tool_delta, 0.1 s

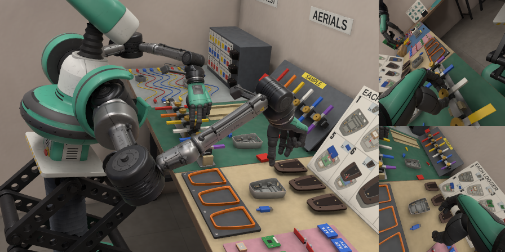R 238 497 909, 0 100 0, 61 0 80, 50, tips 15 14 125, 24 79 125, 7 80 125, -10 41 66, -21 40 59. L 35 597 1295, 0 100 0, -21 0 98, 17, tips 16 -32 124, 24 -63 125, 6 -64 125, -10 -42 57, -22 -42 51. Base. Camera 670, 1 42 91, 100 -4 0

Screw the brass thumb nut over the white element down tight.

R499500500500500500501t500501500i500500500m500500500r500500500l500500499 L499499500500500559485t500485495i499507498m500507497r500499499l501501501 B500500500
